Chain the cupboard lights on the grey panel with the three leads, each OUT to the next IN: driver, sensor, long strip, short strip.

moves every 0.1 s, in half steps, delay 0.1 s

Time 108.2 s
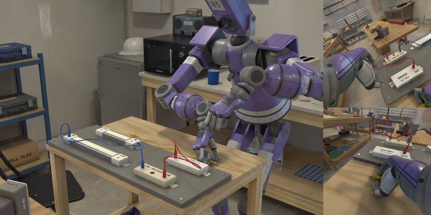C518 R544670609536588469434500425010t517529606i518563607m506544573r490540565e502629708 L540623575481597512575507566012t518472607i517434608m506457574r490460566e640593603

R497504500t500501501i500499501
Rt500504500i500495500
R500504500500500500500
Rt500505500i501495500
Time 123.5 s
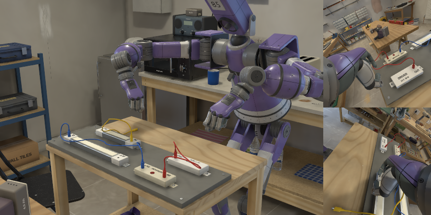C518 R469635666500598520554517418012t518528606i517566608m506543574r490540566e474585744 L540623575481597512575507566012t518472607i517434608m506457574r490460566e640593603

R495522524509486466500
R495522524509484466500
R497522523510484468500
R495522521510486470500
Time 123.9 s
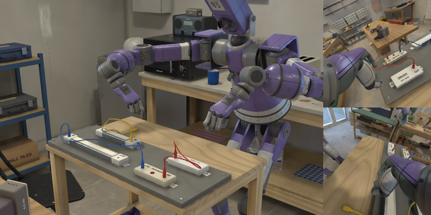C518 R469640672523593529567506426012t518528606i517566608m506543574r490540566e475590737 L540623575481597512575507566012t518472607i517434608m506457574r490460566e640593603

R497516517507490476500
R498510510505494485500
R500506506
R501502501501498499500
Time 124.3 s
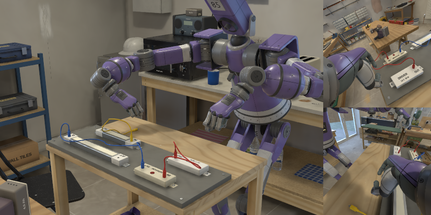C518 R469642675533588533571500430012t518528606i517566608m506543574r490540566e476593731 L540623575481597512575507566012t518472607i517434608m506457574r490460566e640593603

hold
hold
B500499500
B500495500
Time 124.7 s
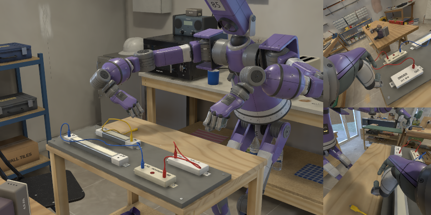C518 R469642675533588534572500430012t518528606i517566608m506543574r490540566e476593731 L540623575481597512575507566012t518472607i517434608m506457574r490460566e640593603

B501487500
B502479500
B502473500
B502470500
